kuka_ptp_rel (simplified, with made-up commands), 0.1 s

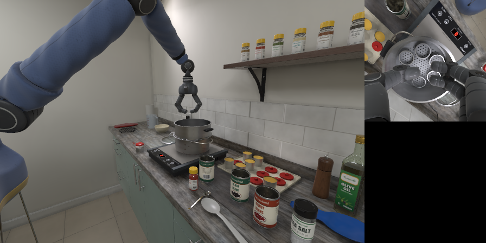R joints 21 131 -43 95 -70 36 16, 332 -928 306, 0 0 -100, 45 89 0, 18, tips 0 -21 159, 15 19 160, -15 19 160. Torso joints 702. Base. Camera -597 -681 468, 95 -21 -22, -22 -97 -3

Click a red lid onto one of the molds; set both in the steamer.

PTP_REL {A1 0.03, A2 0.03, A3 0.00, A4 0.05, A5 -0.01, A6 -0.01, A7 0.02}
GRIP(17.9)
SET_base({forward -18.3, left -13.7, turn_left 1.48})
